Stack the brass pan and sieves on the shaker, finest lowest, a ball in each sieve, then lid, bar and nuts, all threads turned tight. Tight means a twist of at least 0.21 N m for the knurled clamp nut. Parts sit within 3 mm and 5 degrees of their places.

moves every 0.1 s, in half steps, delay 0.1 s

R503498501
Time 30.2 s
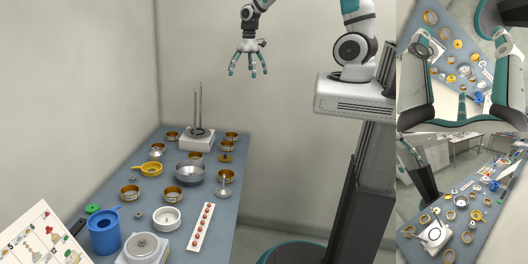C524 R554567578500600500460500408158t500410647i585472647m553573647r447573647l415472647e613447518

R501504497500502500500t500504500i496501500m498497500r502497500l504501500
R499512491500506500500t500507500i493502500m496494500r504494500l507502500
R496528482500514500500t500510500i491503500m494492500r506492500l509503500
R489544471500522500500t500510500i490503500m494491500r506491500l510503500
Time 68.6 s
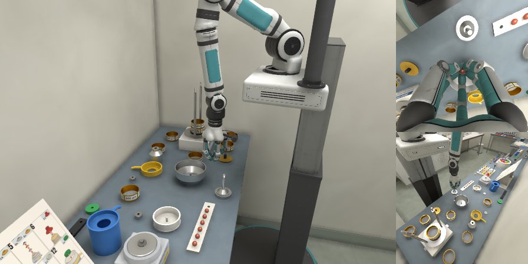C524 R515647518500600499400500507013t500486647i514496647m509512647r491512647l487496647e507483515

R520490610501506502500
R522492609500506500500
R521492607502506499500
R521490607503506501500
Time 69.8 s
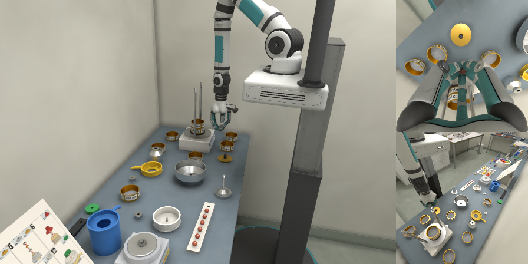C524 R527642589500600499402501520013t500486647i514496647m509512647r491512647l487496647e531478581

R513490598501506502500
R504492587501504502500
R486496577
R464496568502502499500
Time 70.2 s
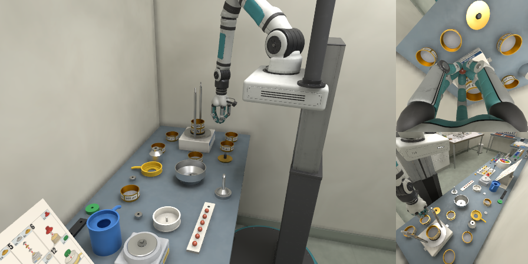C524 R529640609499600499403500524013t500486647i514496647m509512647r491512647l487496647e541478590

R442498551
R428500535
R419500524
R415500522
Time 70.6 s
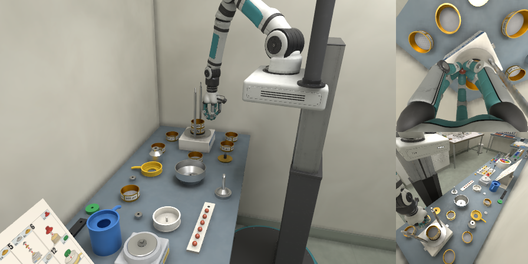C524 R515641619500600500403500525013t500486647i514496647m509512647r491512647l487496647e538482591

R429502518
R445506513
R465520507
R480532505
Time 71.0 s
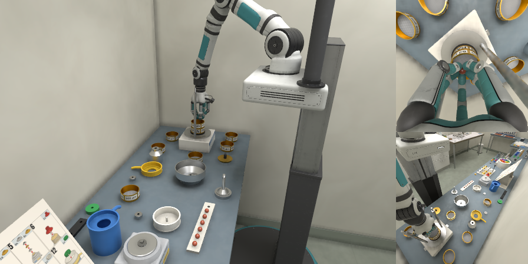C524 R500643623500600500403500525013t500486647i514496647m509512647r491512647l487496647e529489589

R494534501
R500526500
R502514499
hold
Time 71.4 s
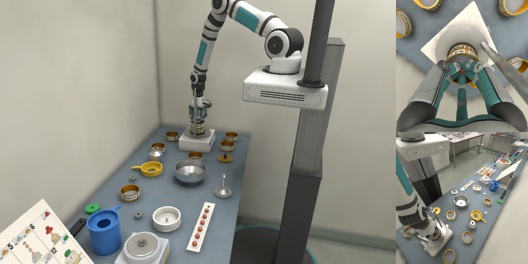C524 R499649624500600500403500525013t500486647i514496647m509512647r491512647l487496647e528493591

hold
Ri492501496m497492496r504495496
hold
hold
hold
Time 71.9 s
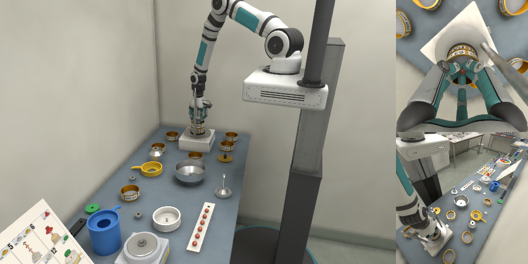C524 R499649624500600500403500525013t500486647i514496648m509512647r492512646l487496647e527494591

R501498497
hold
hold
hold
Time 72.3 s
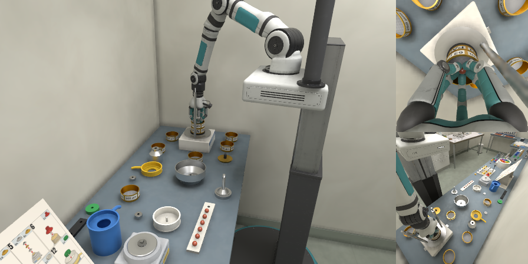C524 R499649623500600500403500525013t500486647i514496648m509512647r492512646l487496647e527494591

Rt500503499i496501498m498496498r502498499l504501498
R502496499t500501500i499500500m500499500r500499500l501500500
R502492499t500499500i501500500m500501500r500501500l499500500
R502488499m501501500r499501500
R502482499t500499499i501500499l499500499
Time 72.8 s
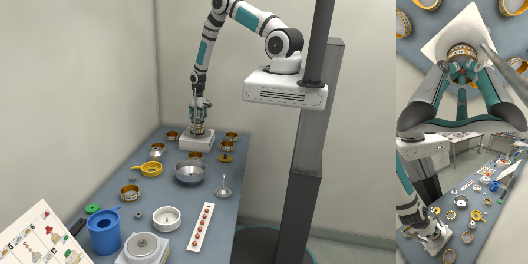C524 R499648624500600500403500525015t500485648i515495648m510513648r491513646l486496648e528493591

R502476499t500499499m501501499r499501499l499499499
R502474499t500495500i505498500m503504500r497504500l495498500
R502474499t500494500i505498500m503504500r496505500l494498500
R502482499m502503500
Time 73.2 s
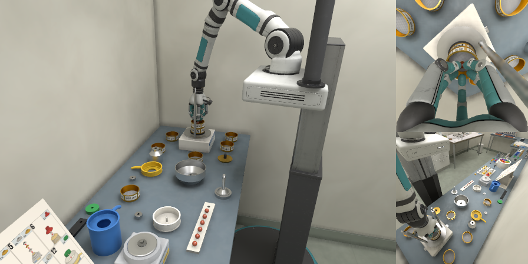C524 R499643623500600500403500525020t500482647i518495647m512515647r490515646l484495647e529490589

R500488500i501499500r498502501l498499500
Ri500500499r500500501
Rm499500500
hold
hold
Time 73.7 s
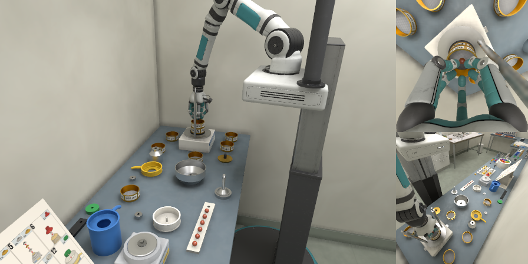C524 R499641624500600500403500525026t500479647i520494646m512517647r487517647l480494647e529488588

R506498499t500497500i503499500m502502500r498502500l497499500
R510498497500502500500t500494500i506498501m504505500r496505500l494498500
R510498497t500491500i509497501m506508500r494508500l491497500
R511498498t500489500i511496500m507509500r493509500l489496500
R512498497t500489500i512496500m507510500r493510500l488496500
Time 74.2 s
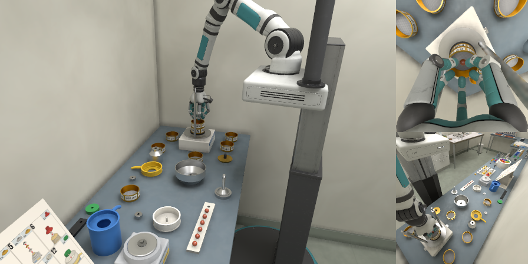C524 R500641623500600500403500526036t500473647i524492647m515521647r485521647l476492647e530487589

R512498497t500489500i512496500m507510500r493510500l488496500
R516498495t500489500i512496500m507510500r493510500l488496500
R522498494t500488500i512496500m507510500r493510500l488496500
R536498490t500488500i512496500m507510500r493510500l488496500
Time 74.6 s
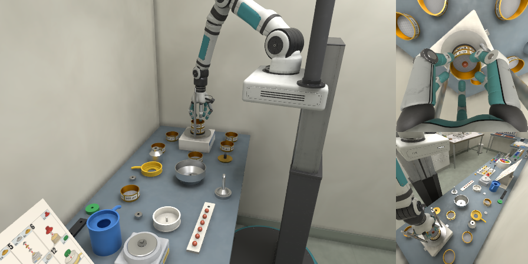C524 R502641623500600500403500526063t500460647i538488647m523532647r477532647l463488647e531487589

R548498487t500488500i512496500m507510500r493510500l488496500
R558498483t500489500i512496500m507510500r493510500l488496500
R566500481t500492500m506508500
R567500483
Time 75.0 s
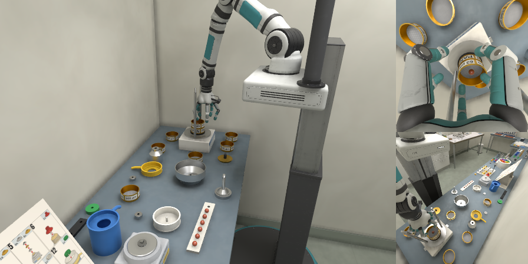C524 R512641620500600500403500526091t500446647i551483647m531543647r469543647l449483647e535484590

R562500483
R557504482r499501500
R556508480
R555512478
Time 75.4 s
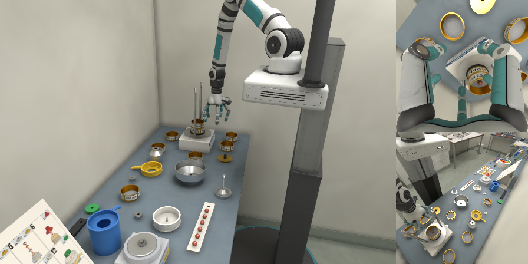C524 R525642616500600500403500526101t500441647i556482647m535548647r466547647l444482647e541482592

R551518476
R543526474
R537534475
R529542478
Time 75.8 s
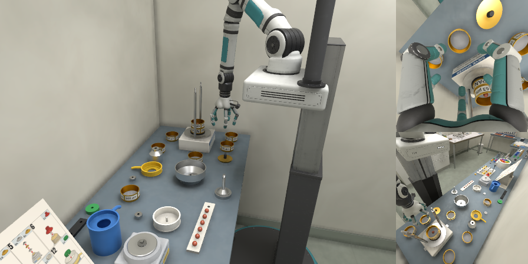C524 R537647611500600500403500526102t500441647i556482647m535548647r465547647l444482647e545485597

R523546484
R514550489
R509550492
R506546494
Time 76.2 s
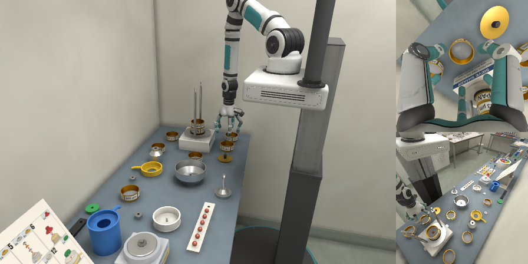C524 R540656608500600500403500526102t500441647i556482647m535548647r465547647l444482647e544492601

R505540497
R502528499
R502516499
R502506499
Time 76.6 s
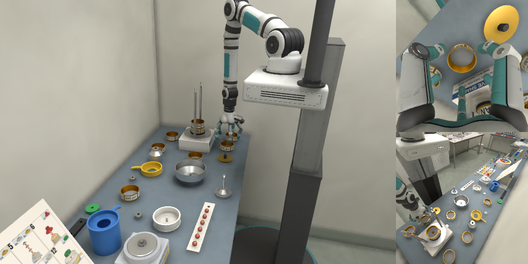C524 R541666608500600500403500526102t500441647i556482647m535548647r465547647l444482647e543502605

hold
hold
hold
hold
R501510497t500503500i497501500m498497500r502497500l503501500
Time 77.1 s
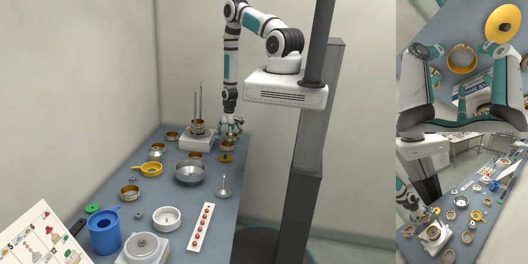C524 R541666608500600500403500526102t500441647i556482647m535548647r465547647l444482647e543502605

R501524497t500505500i496501500m497496500r503496500l505502500
R502542499i496501500
R500554500t500505500i495501500m497496500r503496500l505502500
R500548500501498502500t500505500i495502500m497496500r503496500l505502500
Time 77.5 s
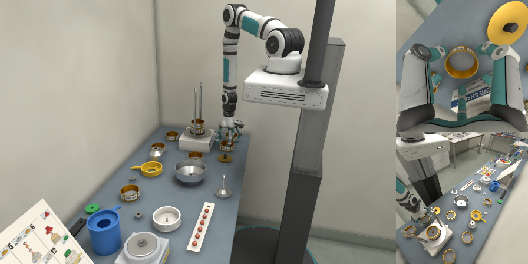C524 R541673608500600500403500526093t500446647i553483647m532545647r468544647l448483647e542507606

R502530499t500506500i495502500m497496500r503496500l505501500
R503514498500500500500t500506500i495502500m497496500r503496500l505501500
Rt500506500i495502500m497496500r503496500l505501500
Rt500506500i495502500m497496500r503496500l505502500
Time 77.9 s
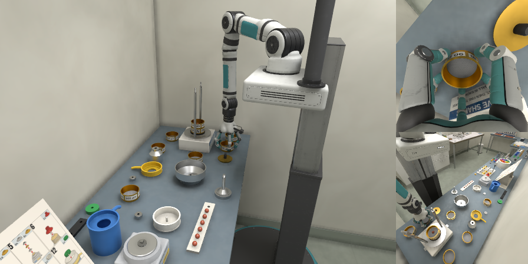C524 R541679608500600500403500525082t500452647i547485647m529540647r471540647l453485647e541515608

Rt500507500i495502500m497496500r503496500l505502500
Rt500502500i494502500m497495500r501499500l505502500
Rt500504499i497501499m498497499r502497499l503501499
Rt500508497i491502497m494492497r506491497l509503497
Rt500513496i486504496m491487496r510486496l514505496
Rt500514496i483505495m489485495r511485495l516505495
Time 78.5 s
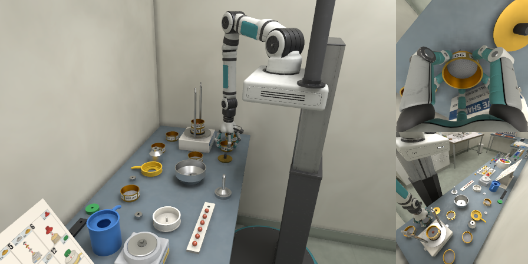C524 R541679608500600500403500525075t500457647i543486647m527538647r473537647l458486646e541515608

Rt500513496
R500496500
R500484500
R501470497
R501448497
R500430500
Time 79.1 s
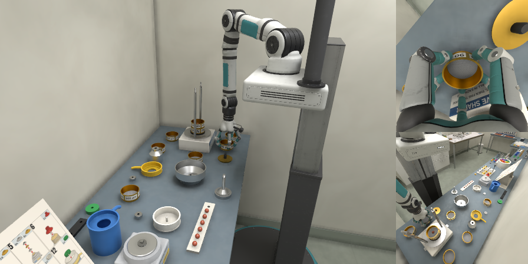C524 R541675608500600500403500525074t500457647i543486646m527538647r473537647l458487646e542509607

R498420501
R498420501
R495420503
R493420507
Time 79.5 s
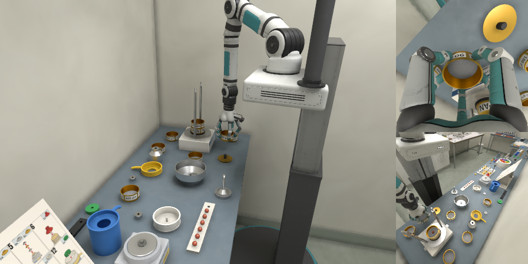C524 R540660608500600500403500525074t500457647i543486646m527538647r473537647l458487646e543496603

R486422511
R477428516
R461442524i485506495m490485495
R443458530
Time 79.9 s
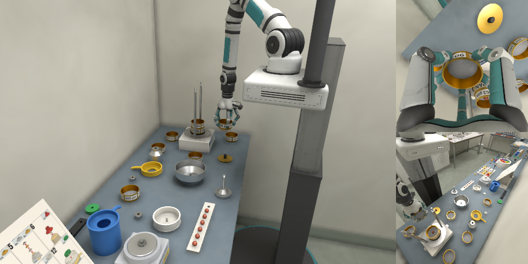C524 R537644611500600500403500525074t500457647i543486646m527538647r473537647l458487646e546481595

R430474531
R425486527
R419494524
R415500522
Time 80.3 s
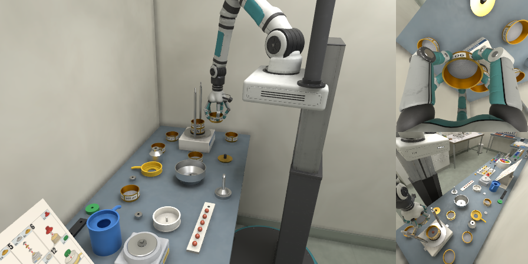C524 R523638617500600500403500525074t500457647i543487646m527538647r473537647l458487646e541479590

R415500522
R421500520
R441500515
R463500508
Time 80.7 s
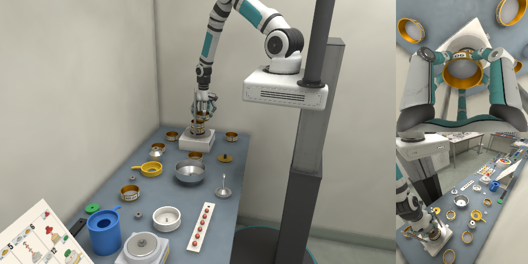C524 R502638622500600500403500525074t500457647i543487646m527538647r473537647l458487646e531485588

R484498505
hold
hold
hold
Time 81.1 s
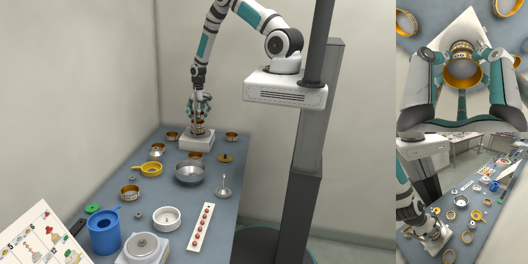C524 R499638623500600500403500525074t500457647i543487646m527538647r473537647l458487646e530485588

hold
R502504499
R503510498
R503516498499500503500
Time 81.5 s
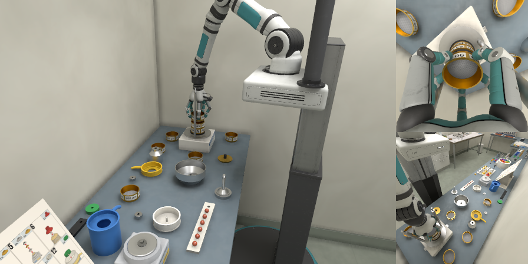C524 R499639623500600500403500525074t500457647i543487646m527538647r473537647l458487646e530486588

R502516499
R502514499
R502510499
hold
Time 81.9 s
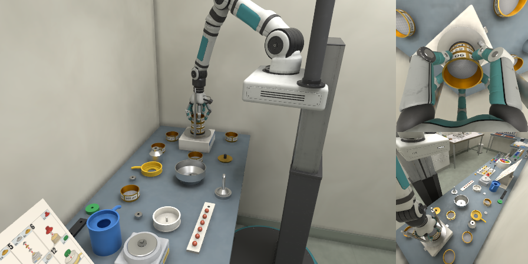C524 R499643623499600500403499525074t500457647i543487646m527538647r473537647l458487646e530489589

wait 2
Rt500509498i489505497m493489497r508489497l511504497
Rt500503499i496502499m498496499r503496499l504501499
R502496499t500499500i501500500m500501500r500501500l499500500
hold
Rt500499500m500501500r500501500l499500500
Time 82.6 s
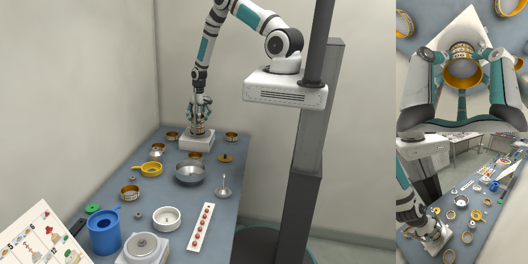C524 R499643623499600500403499525077t500456647i544486646m528539647r472538647l457486646e529489589

Rt500499500i501500500m501500500r499500500
R502492499t500497500i503499500m502502500r498502500l497499500
R502482499t500493500i507497500m504505500r496505500l494498500
R502470499502500499500
R502464499i503498500m502502500r498502500
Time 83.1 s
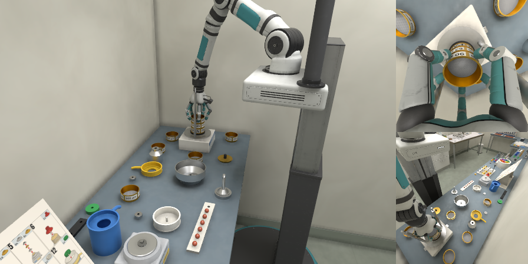C524 R499641623499600500403499525085t500451647i548485646m530542647r470541647l453485646e530486588

R502468499499500498500m500499500r500499500
R502478499i499500500r501499500
R500488500
hold
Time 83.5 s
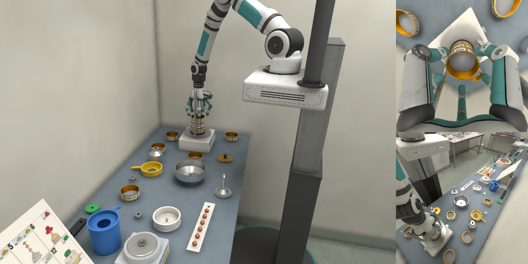C524 R499635623500600500403500525089t500448647i550484646m531543647r469542647l450484646e531483586

hold
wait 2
R508494498t500504500i497501500m498497500r502497500l503501500
R514492496t500507500i494502500m496494500r504494500l507502500
R520494495t500510500i491503500m494492500r506492500l510503500
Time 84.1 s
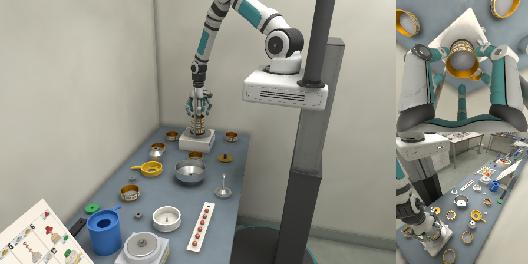C524 R499635623500600500403500525088t500449647i549484646m531542647r470542647l451484646e532483586

R526496493t500511500i489504500m493491500r507491500l511503500
R542496488t500512500i489504500m493490500r507490500l511503500
R562498483t500512500i489504500m493490500r507490500l511503500
R581498479t500511500i489504500m493490500r507490500l511503500
